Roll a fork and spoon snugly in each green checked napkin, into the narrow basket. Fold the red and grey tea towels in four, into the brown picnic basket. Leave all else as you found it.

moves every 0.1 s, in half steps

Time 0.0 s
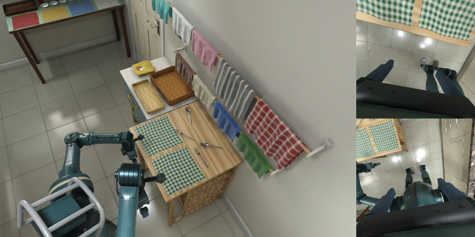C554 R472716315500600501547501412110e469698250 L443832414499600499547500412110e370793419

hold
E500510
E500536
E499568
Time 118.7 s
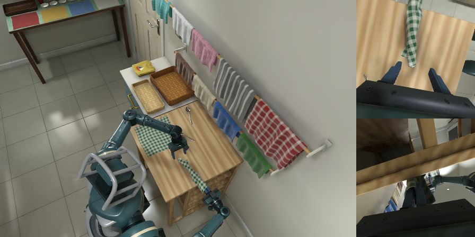C554 R551871392445500583417492445005e526858298 L515859431512597477412500453070e438809472

hold
hold
hold
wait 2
R500500500492500512500
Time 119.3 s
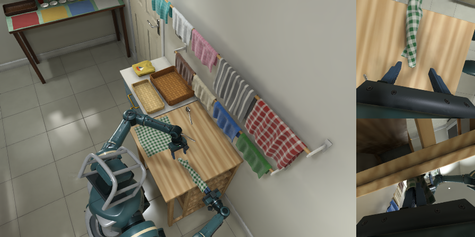C554 R551871392445500583417490445005e526858298 L515859431512597477412500453070e438810472

R501500501484500523500
R501500501481500529500
R501502501481500529500
R500502500481502529500
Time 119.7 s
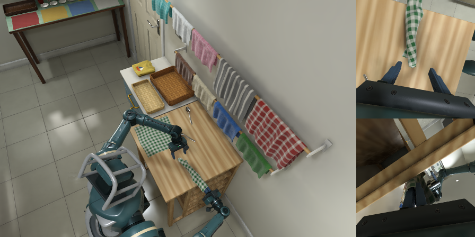C554 R551871392445500583421468448005e526858298 L515859431512597477412500453070e438810472

R503500500481502529500
R501500499481500529500
R501500501481500529500
R501500501482500530500
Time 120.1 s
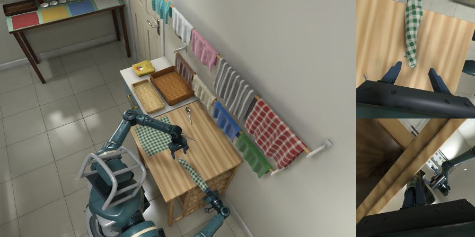C554 R552871392445500584431443455005e527857297 L515859431512597477412500453070e438809472

R501500501482500530500
R501500501481500529500
R501500501481500529500
R500502500482500527500
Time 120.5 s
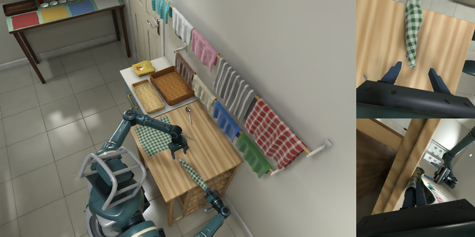C554 R552872393445500584446424465005e527856297 L515859431512597477412500453070e438809472

R500502500482500527500e507492496
R503500500481500529500
R503500500482500530500
R501500501482500530500
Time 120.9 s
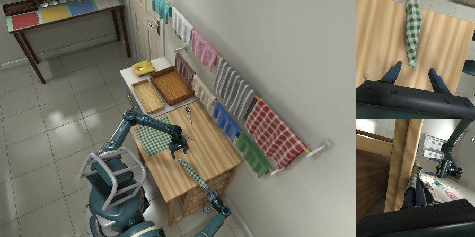C554 R552872393445500584464410476005e529855297 L515859431512597477412500453070e438810472

R500502500481500529500
R501502499481502529500
R501502499481502529500
R501500501481500529500
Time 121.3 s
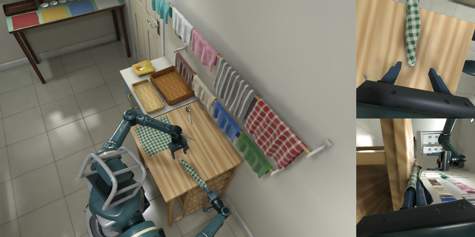C554 R553872393446500584482402488005e529854297 L515859431512597477412500453070e438810472

R500500503484500526500
R499500501491500516500
R500500500
hold
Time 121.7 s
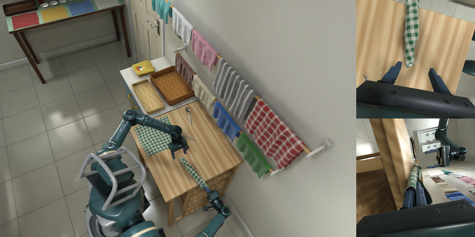C554 R553872393446500584494400496005e529854297 L515859431512597477412500453070e438810472

hold
R500500500501500501500
hold
hold
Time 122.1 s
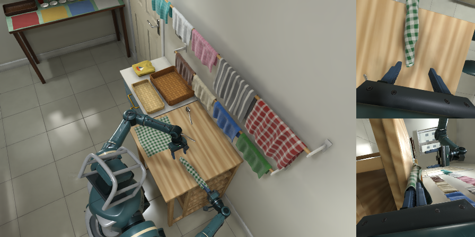C554 R553872393446500584495400496005e529854297 L515859431512597477412500453070e438810472

L508502491501496501500
L519506480503492503497
L534510464504492504500
L547514451507492504500
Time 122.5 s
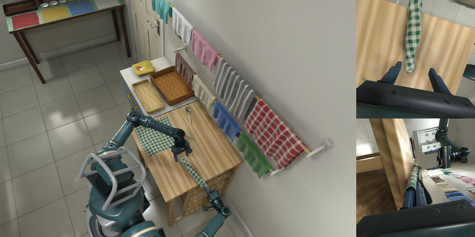C554 R553872393446500584495400496005e529854297 L520861426511597480414499449070e444810469

L558518442507492504500
L560520436506492503500
L558522439506492503500
L554522443506490503500
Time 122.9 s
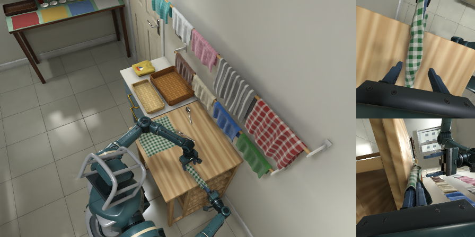C554 R553872393446500584495400496005e529854297 L532865413509599486417499444067e461811460

L540522458506490503500
L527522471504492501500
L515524484e521502481
L507526493
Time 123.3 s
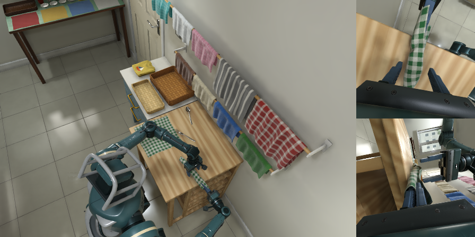C554 R553872393446500584495400496005e529854297 L538870408508599489420500440067e469812453

L503528497500500500500
L500532497
L500532497
L501528499
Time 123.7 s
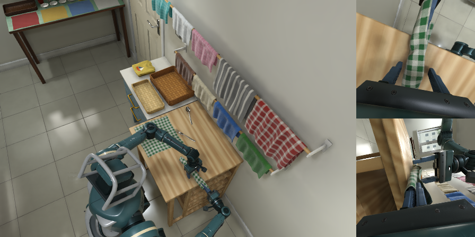C554 R553872393446500584495400496005e529854297 L538876407508599489420500440067e469815452

L500520500
L500512500
L500506500
hold
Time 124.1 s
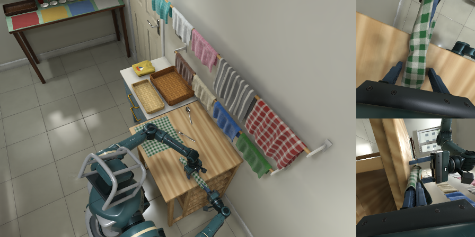C554 R553872393446500584495400496005e529854297 L538879407508599489420500440067e469817451

hold
hold
L500500500500500500497
hold
L500500500500500500497
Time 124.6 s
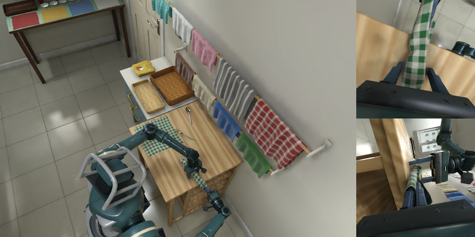C554 R553872393446500584495400496005e529854297 L538879407508599489420500440061e469817451

hold
L500500500500500500497
hold
L500500500500500500497
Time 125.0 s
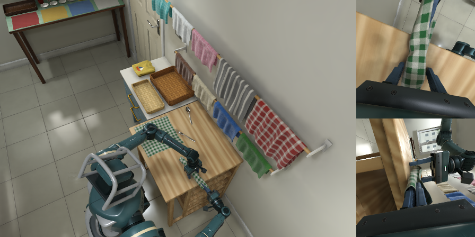C554 R553872393446500584495400496005e529854297 L538879407508599489420500440055e469817451

hold
hold
hold
L500500500500500500497
hold
